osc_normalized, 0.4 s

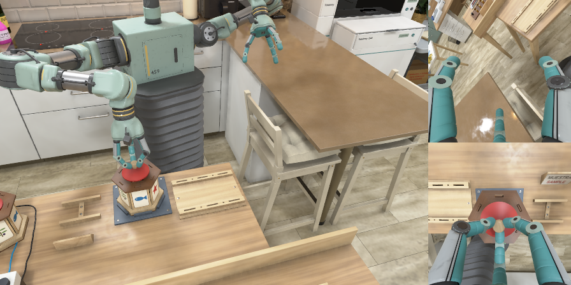R 488 -282 167, 24 -5 -97, -70 -70 -13, 14, tips 0 -17 145, 12 7 144, -13 8 144. L 356 308 337, 66 -23 -71, -49 -85 -18, 142, tips 0 82 147, 71 -41 147, -71 -41 147. Camera 1199 -444 808, -66 41 -63, 52 86 2

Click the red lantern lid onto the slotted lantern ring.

[-0.005, -0.002, -0.062, 0.000, 0.000, 0.000, 0.81, 0.000, 0.000, 0.000, 0.000, 0.000, 0.000, 0.000, 0.000, 0.000, 0.000, 0.000, 0.000, 0.000, 0.000, 0.000, -1.00, 0.000, 0.000, 0.000, 0.000, 0.000, 0.000, 0.000, 0.000, 0.000]
